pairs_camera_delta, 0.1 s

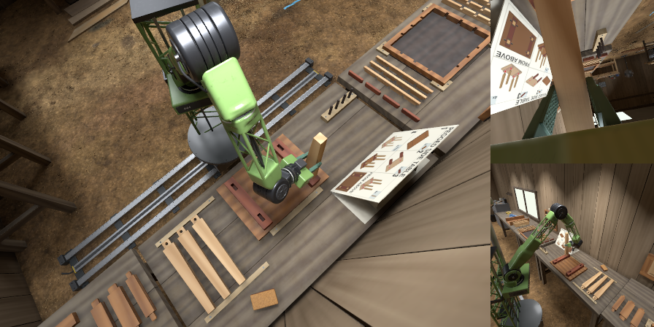R 257 -16 968, 72 -37 58, -64 -68 36, 46. Base. Camera 1157, -13 -37 -92

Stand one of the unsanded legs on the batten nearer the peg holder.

position x=+2 y=+5 z=+13 rotation rx=+0.1 ry=+0.1 rz=+0.0 grip=-9 | base forward=+0 left=+0 turn_left=+0.0
